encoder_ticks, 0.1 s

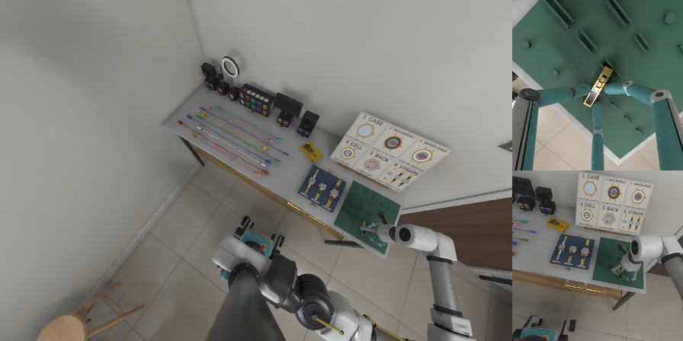R joints 118 94 -114 110 -93 82 -89, 433 -454 24, 11 3 -99, 26 -97 0, 22, tips 0 -17 199, 15 9 200, -15 9 199. Torso joints 253. Base. Camera 134 16 951, 31 18 -93, 49 -87 -1
3396,3114,755,3294,994,2976,1040,22,0,-17,199,15,9,200,-15,9,199,253,0,0,2048

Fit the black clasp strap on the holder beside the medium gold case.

3392,3113,753,3294,992,2970,1041,23,0,-17,199,15,9,199,-15,9,200,253,0,0,2048
